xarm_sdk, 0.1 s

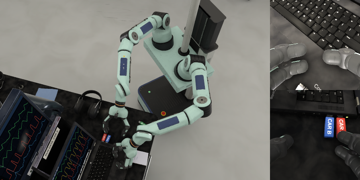R 730 361 1011, 47 48 -74, 71 -70 0, 80, tips 0 -52 177, 15 50 178, -15 51 178. L 799 527 1016, 65 1 -76, 0 -100 -1, 25, tips 0 24 158, 15 -23 160, -15 -23 158. Camera 879 942 2546, -23 -44 -87, -88 47 -1
right.set_servo_cartesian([729.7, 361.2, 1010.8, 179.6, -42.3, 45.8])
right.set_gripper_position(446)
right.move_thumb(0.0, -52.0, 176.7)
right.move_index(15.2, 50.1, 178.0)
right.move_middle(-15.2, 50.7, 178.4)
left.set_servo_cartesian([798.6, 527.4, 1016.1, -179.2, -40.3, -0.4])
left.set_gripper_position(138)
left.move_thumb(0.0, 24.4, 158.3)
left.move_index(15.2, -22.7, 160.0)
left.move_middle(-15.2, -23.0, 157.7)

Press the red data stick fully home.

right.set_servo_cartesian([730.4, 361.7, 1008.5, 179.9, -42.2, 45.6])
right.set_gripper_position(449)
right.move_thumb(0.0, -52.3, 176.7)
right.move_index(15.2, 51.3, 178.0)
right.move_middle(-15.2, 51.3, 178.0)
left.set_servo_cartesian([797.1, 527.6, 1004.2, -179.9, -39.9, 0.1])
left.move_index(15.2, -22.8, 159.6)
left.move_middle(-15.2, -22.9, 161.3)
